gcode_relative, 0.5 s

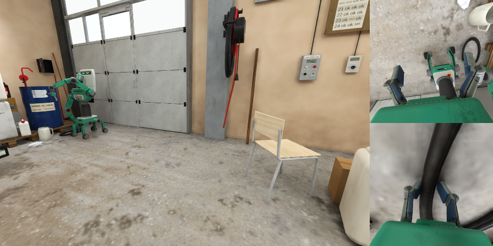R 24 -368 24, 2 -1 -100, 15 -99 1, 30. L 543 43 786, 0 0 -100, 0 -100 0, 116. Base. Camera 2040 3146 1068, -88 -40 -25, -41 91 0

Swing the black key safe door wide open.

T1 G91 G1 X-85.0 Y-10.4 Z-0.4 A0.3 B-0.4 C-1.4 S1.0
